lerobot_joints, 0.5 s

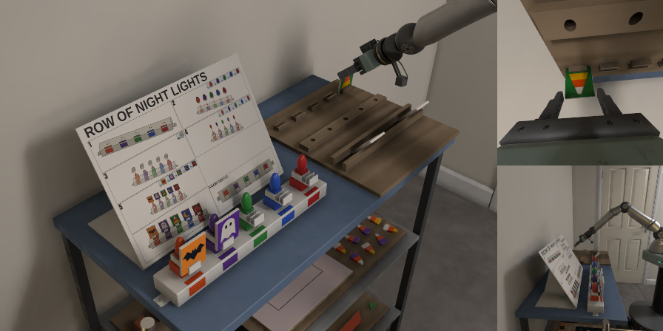R joints 47 49 14 85 -43 -1 -152, 661 -438 944, 67 -34 -66, 45 89 0, 65. Torso joints 538. Base. Camera 493 1015 1703, 24 -76 -61, -95 -30 0
{"j1.pos": 46.6, "j2.pos": 49.0, "j3.pos": 13.8, "j4.pos": 85.4, "j5.pos": -43.0, "j6.pos": -1.2, "j7.pos": -151.7, "grip.pos": 59, "t1.pos": 537.6, "forward.pos": 0.0, "left.pos": 0.0, "turn_left.pos": 0.0}

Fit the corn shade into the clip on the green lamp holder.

{"j1.pos": 44.0, "j2.pos": 50.3, "j3.pos": 9.9, "j4.pos": 85.0, "j5.pos": -42.0, "j6.pos": -4.8, "j7.pos": -150.8, "grip.pos": 59, "t1.pos": 537.7, "forward.pos": 0.1, "left.pos": 0.0, "turn_left.pos": 0.0}
